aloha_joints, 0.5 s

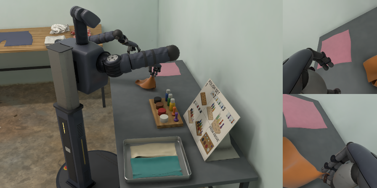R joints 103 43 -119 121 42 -70 101, 530 -169 133, 8 -2 -100, 99 -14 9, 0, tips 17 33 124, 24 45 124, 6 43 124, -10 43 56, -22 42 51. L joints 70 33 -65 104 48 -76 42, 593 71 200, 8 -2 -100, -92 38 -8, 50, tips 15 -14 124, 24 -79 126, 7 -80 125, -10 -40 66, -22 -39 60. Torso joints 670. Base. Camera -996 -1266 1070, 68 54 -50, 62 -79 -1
[1.224, 0.577, -1.136, 1.808, 0.843, -1.318, 0.728, 0.52, 0.015, -0.014, 0.124, 0.024, -0.079, 0.126, 0.007, -0.080, 0.125, -0.010, -0.040, 0.066, -0.022, -0.039, 0.060, 1.793, 0.755, -2.080, 2.112, 0.740, -1.223, 1.755, 0.00, 0.017, 0.033, 0.124, 0.024, 0.045, 0.124, 0.006, 0.043, 0.124, -0.010, 0.043, 0.056, -0.022, 0.042, 0.051, 0.670, 0.000, 0.000, 0.000]

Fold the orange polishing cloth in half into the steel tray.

[1.225, 0.484, -1.165, 1.780, 0.786, -1.342, 0.785, 0.53, 0.015, -0.015, 0.124, 0.024, -0.079, 0.125, 0.007, -0.080, 0.125, -0.010, -0.041, 0.065, -0.021, -0.039, 0.060, 1.795, 0.859, -2.131, 2.131, 0.685, -1.161, 1.716, 0.00, 0.017, 0.051, 0.117, 0.021, 0.038, 0.121, 0.005, 0.038, 0.120, -0.010, 0.043, 0.056, -0.022, 0.041, 0.051, 0.671, 0.000, 0.000, 0.000]
